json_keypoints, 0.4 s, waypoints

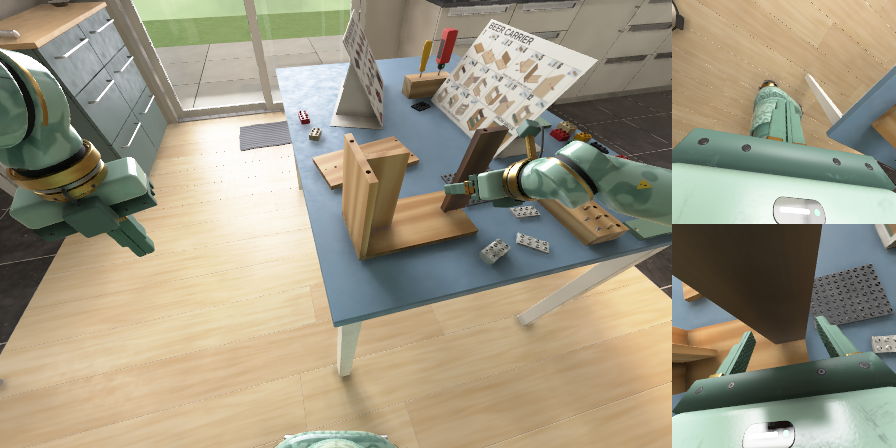R 609 -293 111, 70 17 -70, 25 -97 1, 85. L 401 280 181, 0 -1 -100, 51 -86 1, 0. Base. Head 0 50. Camera 190 0 481, 64 0 -77, 0 -100 0
{"right": {"points": [525.8, -313.4, 194.9, 596.1, -241.7, 110.7, 622.5, -343.6, 111.8]}, "left": {"points": [400.5, 281.0, 301.2, 405.9, 271.7, 181.3, 395.7, 288.9, 181.2]}, "base": [0.0, 0.0, 0.000], "head": [-0.001, 0.874]}

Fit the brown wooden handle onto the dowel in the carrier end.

{"right": {"points": [467.2, -327.8, 287.6, 535.2, -257.0, 200.7, 552.4, -360.6, 193.5]}, "left": {"points": [400.7, 281.0, 301.0, 407.3, 269.5, 181.1, 394.6, 291.0, 180.9]}, "base": [0.0, 0.2, 0.000]}
